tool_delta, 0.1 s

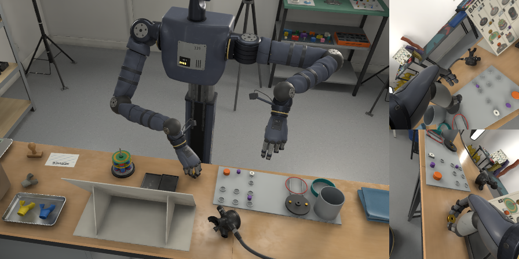R 21 1098 975, 0 100 1, 70 0 -71, 18, tips 15 30 124, 24 63 125, 6 63 125, -10 40 64, -21 39 58. L 290 879 890, 0 100 0, 27 0 96, 31, tips 15 -24 125, 24 -70 126, 6 -70 125, -10 -40 66, -21 -39 59. Base. Camera 1112, 2 66 75, 100 -3 0

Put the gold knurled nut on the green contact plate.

R500500499500500500485t501514496i499493498m500494498r500500497l501500497 L500500500500500500499m500500500r500499500l500500500 B500500500
